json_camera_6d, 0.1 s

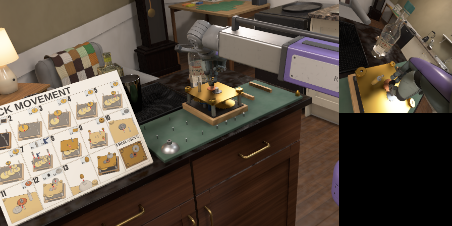R 152 -118 1245, 13 89 44, 40 -45 79, 11, tips 15 35 122, 24 62 123, 6 61 123, -8 29 65, -17 31 57. Base. Camera 599, -12 -89 -45
{"arm": {"position": [0.152, -0.118, 1.245], "rotation": [-0.906, -0.077, 0.417, 0.404, -0.454, 0.794], "gripper": 0.011, "thumb": [0.015, 0.035, 0.122], "index": [0.024, 0.062, 0.123], "middle": [0.006, 0.061, 0.123], "ring": [-0.008, 0.029, 0.065], "little": [-0.017, 0.031, 0.057]}, "base": [0.000, 0.000, 0.000]}

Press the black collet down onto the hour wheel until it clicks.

{"arm": {"position": [0.152, -0.117, 1.245], "rotation": [-0.906, -0.078, 0.416, 0.404, -0.455, 0.794], "gripper": 0.015, "thumb": [0.015, 0.033, 0.122], "index": [0.024, 0.063, 0.123], "middle": [0.006, 0.063, 0.123], "ring": [-0.008, 0.029, 0.065], "little": [-0.016, 0.031, 0.058]}, "base": [0.000, 0.000, 0.000]}
